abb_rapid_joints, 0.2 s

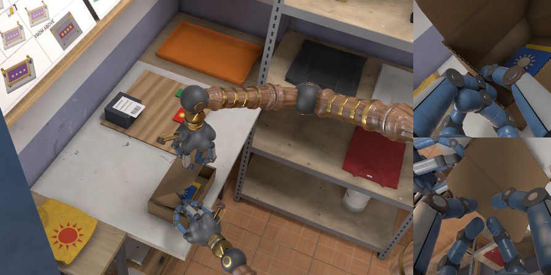R joints 31 63 -69 90 64 -111 141, 722 -137 286, -7 0 -100, -2 -100 0, 26, tips 0 -23 179, 32 0 177, 0 22 179, -9 0 163. L joints 74 12 -109 93 -30 -9 143, 729 -59 123, 87 -48 -14, -45 -87 20, 0, tips 0 9 179, -15 0 152, 0 -8 169, 25 0 113. Torso joints 523. Base. Camera 381 783 1555, 21 -62 -76, -92 -40 7
T_ROB_R: MoveAbsJ [30.7,62.9,-69.0,89.6,64.3,-110.8,141.2], vmax, fine, tool0;
T_ROB_R: g_MoveTo 25.6;
T_ROB_R: Set_thumb [0.0,-22.7,179.0];
T_ROB_R: Set_index [31.9,-0.1,176.8];
T_ROB_R: Set_middle [0.2,22.5,178.7];
T_ROB_R: Set_ring [-9.1,0.1,162.6];
T_ROB_L: MoveAbsJ [74.2,12.2,-109.2,93.2,-29.8,-9.4,143.2], vmax, fine, tool0;
T_ROB_L: g_MoveTo 0.0;
T_ROB_L: Set_thumb [0.0,8.9,179.0];
T_ROB_L: Set_index [-14.9,0.0,151.5];
T_ROB_L: Set_middle [0.1,-7.7,169.3];
T_ROB_L: Set_ring [25.2,0.0,113.2];
Set_torso [523.4];
Set_base [0.0,0.0,0.0];

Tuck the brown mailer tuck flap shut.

T_ROB_R: MoveAbsJ [31.3,64.0,-70.8,89.6,65.8,-109.3,141.8], vmax, fine, tool0;
T_ROB_R: g_MoveTo 25.3;
T_ROB_R: Set_thumb [0.0,-22.6,178.9];
T_ROB_R: Set_index [40.9,0.0,178.8];
T_ROB_R: Set_middle [0.2,22.7,178.7];
T_ROB_R: Set_ring [-13.0,0.1,167.1];
T_ROB_L: MoveAbsJ [74.0,12.3,-109.1,93.3,-29.7,-9.3,143.2], vmax, fine, tool0;
T_ROB_L: Set_thumb [0.0,-6.4,168.7];
T_ROB_L: Set_index [-17.5,0.0,149.1];
T_ROB_L: Set_middle [0.0,1.2,164.4];
T_ROB_L: Set_ring [25.9,0.0,113.6];
Set_torso [522.3];
